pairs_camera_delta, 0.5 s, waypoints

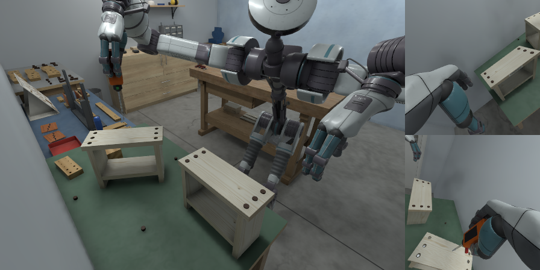R -278 -216 682, -8 88 47, 1 48 -88, 36, tips 8 32 151, 31 84 154, 7 92 155. L 291 58 492, 0 84 54, 81 -31 50, 100, tips 21 3 153, 30 -118 155, 6 -118 154. Base. Camera 646, 0 -85 -53

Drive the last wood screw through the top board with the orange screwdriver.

R: position x=+102 y=+34 z=-5 rotation rx=+0.3 ry=+0.2 rz=-1.0 grip=-15 thumb thumb_x=+5 thumb_y=+20 thumb_z=-4 index index_x=+0 index_y=-9 index_z=-2 middle middle_x=+0 middle_y=-10 middle_z=-3 | L: position x=+0 y=+0 z=+0 grip=-1 thumb thumb_x=+0 thumb_y=+0 thumb_z=+0 index index_x=+0 index_y=+0 index_z=+0 middle middle_x=+0 middle_y=+0 middle_z=+0 | base forward=+0 left=+0 turn_left=+0.0
